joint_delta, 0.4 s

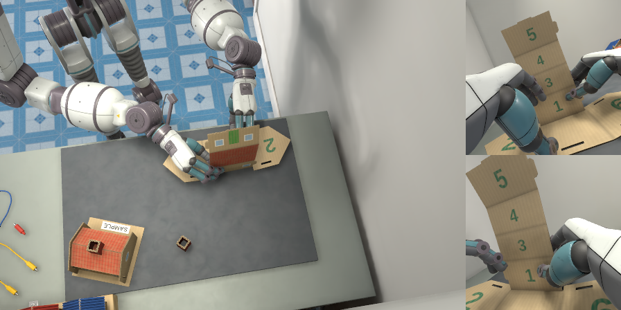R joints 8 12 -38 109 -37 -33 96, 602 98 918, 56 64 -52, 82 -39 41, 0, tips 23 56 150, 29 77 153, 6 70 151. L joints -6 15 6 119 58 -40 -28, 559 194 928, 51 -41 -76, -75 21 -62, 76, tips 21 -4 150, 30 -100 154, 6 -100 154. Torso joints 568. Base. Camera 979 -133 2147, -29 22 -93, 53 85 3

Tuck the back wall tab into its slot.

R498499501498496502501500t501524488i500480493m501494497 L536539557468564489510489t501489504i500500500m500501500 B500500500
